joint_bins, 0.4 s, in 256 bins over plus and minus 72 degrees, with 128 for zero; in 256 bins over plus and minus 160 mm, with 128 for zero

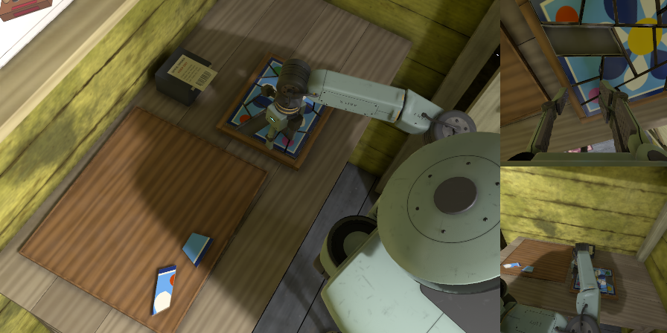R joints 91 107 -80 120 -71 90 36, 583 -190 54, 0 0 -100, -10 -99 0, 53. Torso joints 563. Base. Camera 172 477 1267, 29 -39 -87, -70 -71 9

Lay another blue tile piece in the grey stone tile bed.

119 131 136 140 135 128 163 95 128 128 128 128
